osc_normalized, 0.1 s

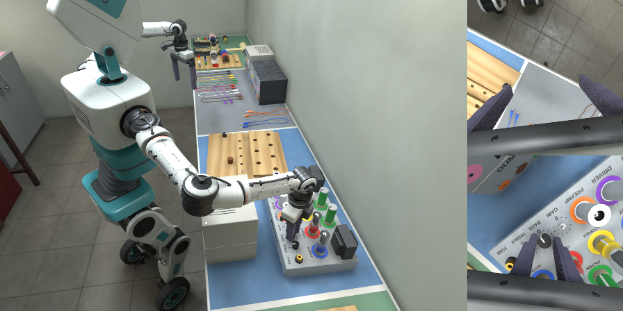R 279 -669 82, 1 -1 -100, 99 12 1, 31. L 480 176 283, 0 0 -100, 0 100 0, 128. Base. Camera -259 -952 916, 52 56 -64, 72 -69 -1

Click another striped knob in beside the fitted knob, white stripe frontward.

[0.000, 0.000, 0.000, 0.000, 0.000, 0.000, 0.41, 0.000, 0.000, 0.000, 0.000, 0.000, 0.000, -1.00, 0.000, 0.000, 0.000]
